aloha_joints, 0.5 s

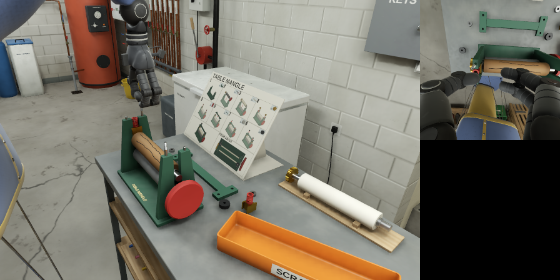R joints 130 7 -102 117 -65 32 -84, 532 150 262, 1 0 -100, 28 -96 0, 38, tips 0 -31 159, 15 29 160, -15 29 161. Torso joints 641. Camera 447 -744 581, 29 84 -45, 95 -31 2
[2.268, 0.130, -1.786, 2.040, -1.139, 0.551, -1.468, 0.25, 0.000, -0.031, 0.159, 0.015, 0.029, 0.160, -0.015, 0.029, 0.161, 0.641]

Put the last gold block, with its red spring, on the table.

[2.170, 0.043, -1.819, 2.075, -1.080, 0.415, -1.363, 0.25, 0.000, -0.031, 0.159, 0.015, 0.029, 0.160, -0.015, 0.029, 0.160, 0.640]
